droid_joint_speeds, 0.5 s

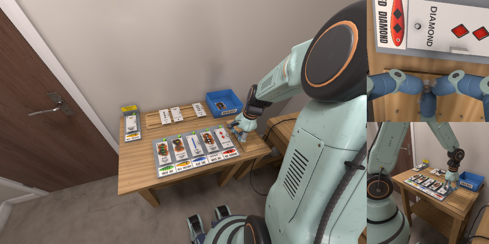R joints 27 14 119 8 39 -9, 345 -183 55, 0 1 -100, 91 -40 0, 8, tips 0 -15 132, 11 7 132, -7 5 132. Torso joints 240. Base. Head -16 50. Camera 48 189 621, 62 -18 -77, -28 -96 0

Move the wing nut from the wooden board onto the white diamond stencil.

[-0.20, -0.05, 0.22, 0.05, -0.14, -0.73, 1.00, 0.000, 0.000, 0.000, 0.000, 0.000, 0.000, 0.000, 0.000, 0.000, 0.000, 0.000, 0.000, 0.000, 0.00, 0.00]
